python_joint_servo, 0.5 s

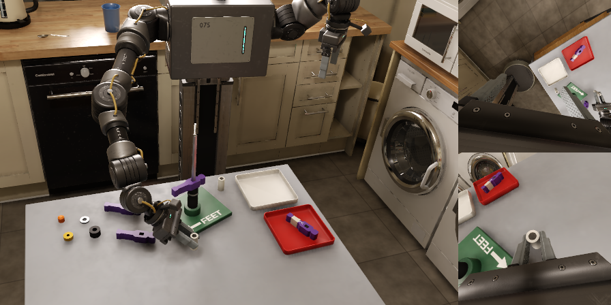R joints 73 24 -96 41 -36 39 -133, 717 -181 60, 22 74 -64, 96 -29 0, 21. L joints 153 37 -124 122 -72 45 -141, 401 279 428, 0 0 -100, 78 -63 0, 110. Torso joints 718. Camera 1638 -355 1050, -78 22 -58, 22 97 7
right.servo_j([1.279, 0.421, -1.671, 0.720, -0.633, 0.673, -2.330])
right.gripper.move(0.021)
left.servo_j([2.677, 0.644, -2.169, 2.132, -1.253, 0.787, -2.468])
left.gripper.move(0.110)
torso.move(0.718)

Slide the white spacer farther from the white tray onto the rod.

right.servo_j([1.497, 0.526, -1.723, 0.984, -0.809, 0.767, -2.363])
right.gripper.move(0.000)
